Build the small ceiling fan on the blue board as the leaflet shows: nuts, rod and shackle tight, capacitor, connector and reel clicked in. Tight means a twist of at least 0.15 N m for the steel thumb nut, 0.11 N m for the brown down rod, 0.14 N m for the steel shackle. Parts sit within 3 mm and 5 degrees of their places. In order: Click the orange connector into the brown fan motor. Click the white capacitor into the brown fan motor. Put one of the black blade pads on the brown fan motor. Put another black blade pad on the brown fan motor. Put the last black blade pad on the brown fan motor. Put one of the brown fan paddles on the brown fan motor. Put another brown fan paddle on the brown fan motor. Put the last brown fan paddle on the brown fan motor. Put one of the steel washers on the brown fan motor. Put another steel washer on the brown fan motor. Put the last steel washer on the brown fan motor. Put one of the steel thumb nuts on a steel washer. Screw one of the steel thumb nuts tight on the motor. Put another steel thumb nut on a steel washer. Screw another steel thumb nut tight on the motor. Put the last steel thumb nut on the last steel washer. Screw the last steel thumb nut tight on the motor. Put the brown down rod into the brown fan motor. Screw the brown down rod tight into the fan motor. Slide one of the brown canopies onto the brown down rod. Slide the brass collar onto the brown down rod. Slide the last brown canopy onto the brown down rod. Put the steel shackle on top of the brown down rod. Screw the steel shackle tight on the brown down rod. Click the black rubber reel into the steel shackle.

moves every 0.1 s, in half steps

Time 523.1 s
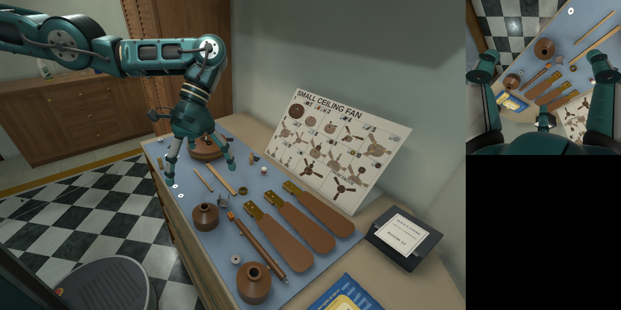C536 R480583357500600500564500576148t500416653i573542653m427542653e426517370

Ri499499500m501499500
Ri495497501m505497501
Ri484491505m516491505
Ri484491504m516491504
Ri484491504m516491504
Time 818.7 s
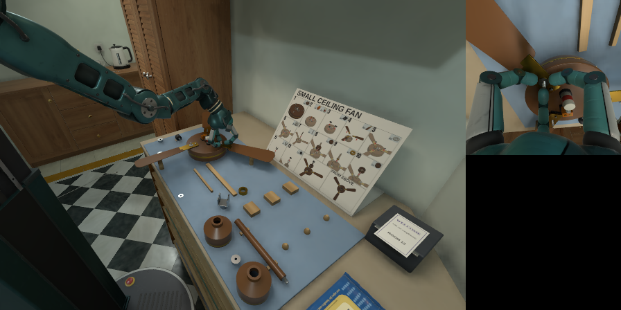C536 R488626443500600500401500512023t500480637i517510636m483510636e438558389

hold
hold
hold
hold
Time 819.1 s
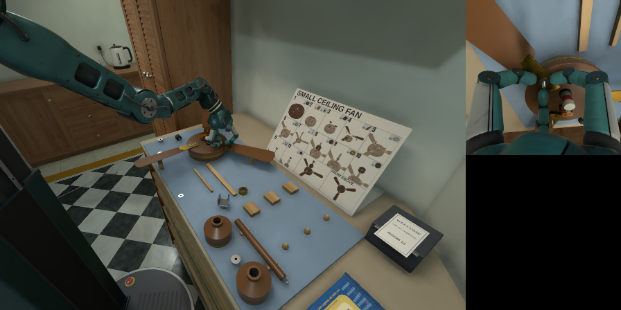C536 R488626443500600500401500512026t500479636i518511636m482511636e438558389

R498496498i501500500
R498488498
R497480494500502500500
R496472486500504500500
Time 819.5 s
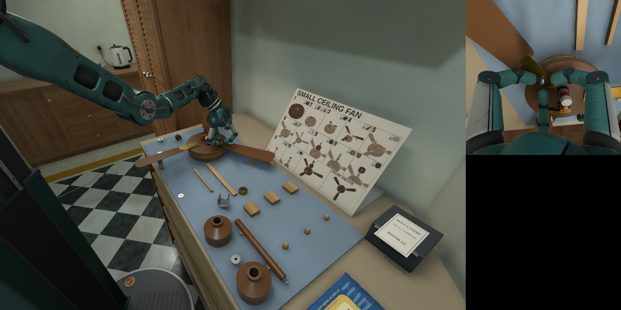C536 R487623443500600500401500513026t500478637i519511637m482511636e437559388

R489472467498510500500
R483478448496516501500
R472494427496522501500
R463510410496526503500
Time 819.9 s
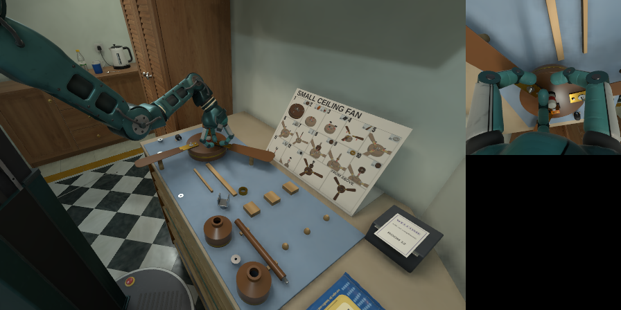C536 R482620430499600498403500526026t500478637i519511637m482511636e433566381

R456522401498526502500
R449528400498524502500
R444534403498524502500
R438536404498526502500
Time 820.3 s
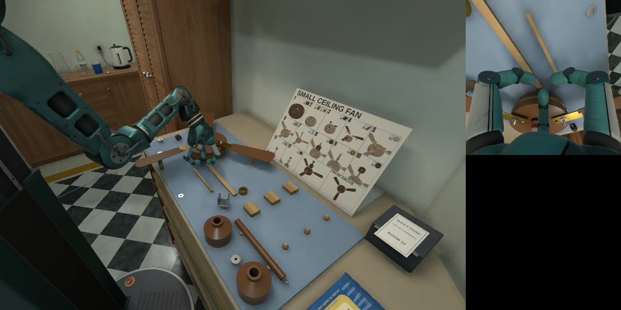C536 R471626409498600499410499543026t500478637i519511637m482511636e424576364

R436534404498524500500
R436532406500522498500
R442528415502518498500
R452522430502514498500
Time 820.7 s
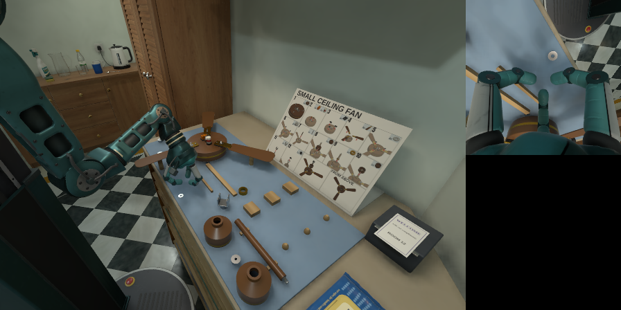C536 R458632390499600500417500556026t500478637i519511637m482511636e412582345

R466516448500510498500
R481512468500506500500
R492506487
R497502496
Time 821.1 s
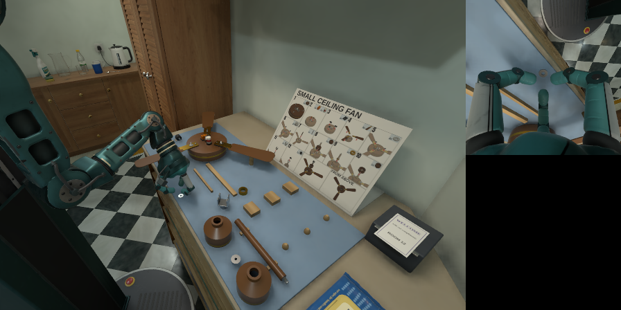C536 R454634384500600500420500559026t500478637i519511637m482511636e408582338

hold
hold
hold
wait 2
R500510500
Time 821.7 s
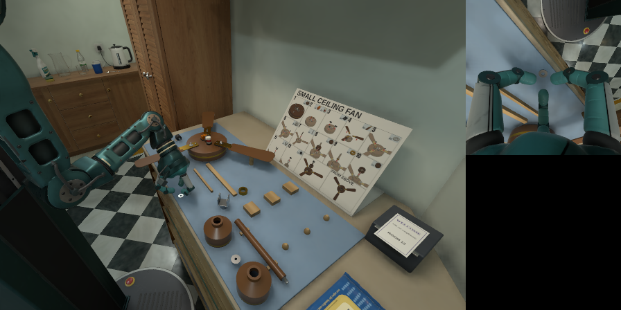C536 R454634384500600500419500559026t500478637i519511637m482511636e408582338

R500522500
R500530500500502500500
R502532500
R502524500
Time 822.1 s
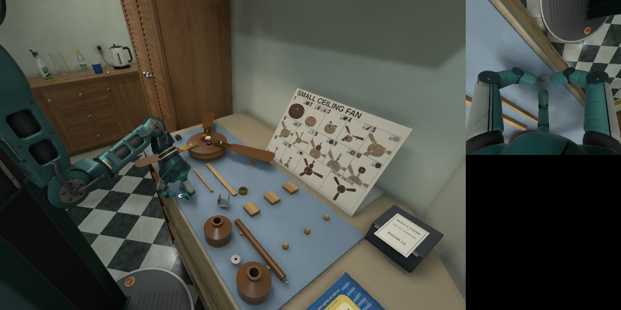C536 R455640384500600500420500560026t500478637i519511637m482511636e408582338

R500514502
R500506502
R500502500
hold
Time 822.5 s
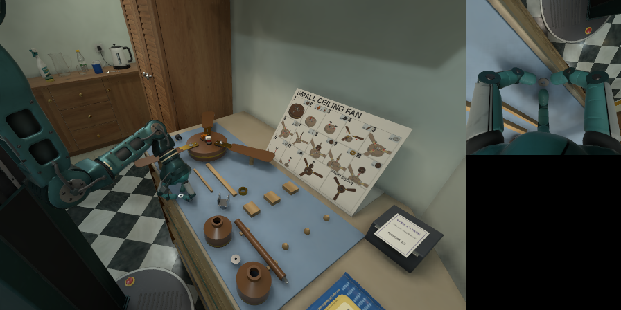C536 R455641384500600500420500560026t500478636i519511636m482511636e408582338

hold
Rt500505500i496498500m504498500
hold
Ri496498500
Rt500504500i496498500m504498500
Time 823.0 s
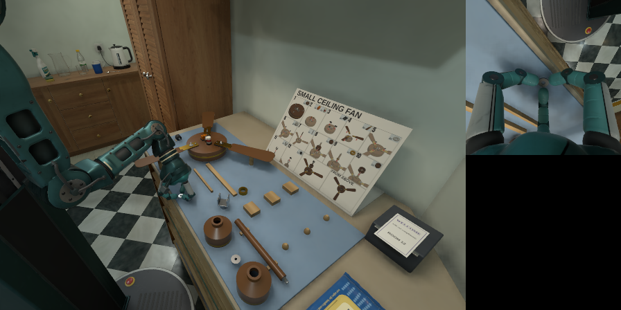C536 R455641384500600500420500560019t500483636i516509636m485509636e408582338

Ri496498500m504498500
Rt500504500i496498500m504498500
Rt500504500i496498500m504498500
Rt500499500i499500500m501500500
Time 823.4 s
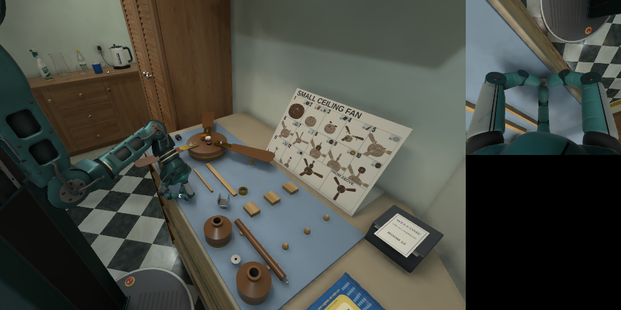C536 R455641384500600500420500560012t500486637i513507637m488507637e408582338

Rt500501498i497498497m503498497
Rt500502497i495497496m504498496
Ri496498497
hold
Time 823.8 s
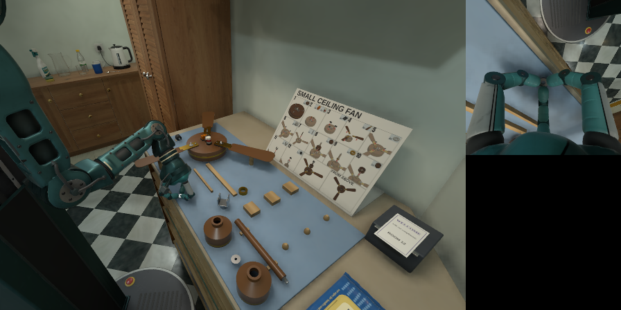C536 R455641384500600500420500560012t500486636i513507636m488507636e408582338

Rt500503499m504498498
hold
R500500500
R500498500
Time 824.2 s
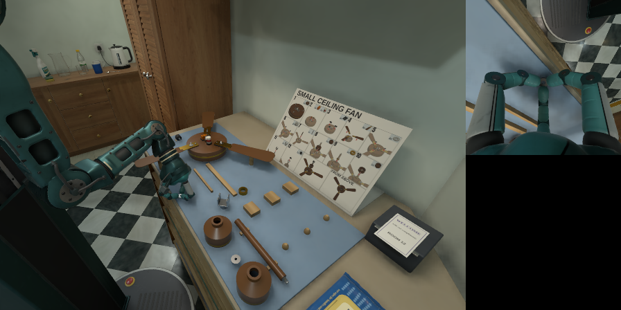C536 R455641384500600500420500560012t500486636i513507636m488507636e408582338

R500494500
R500488500
R500482500
R500474500
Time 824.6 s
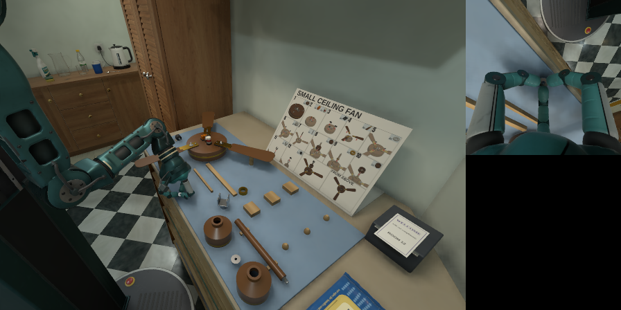C536 R455639384500600500420500560012t500486636i513507636m488507636e408582338

R500472500
R500476500
R500484500
R500492500
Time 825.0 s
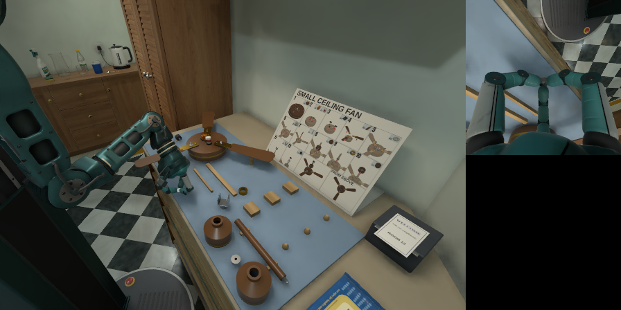C536 R454634384500600500420500560012t500486636i513507636m488507636e408582338

hold
hold
hold
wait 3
R504496514
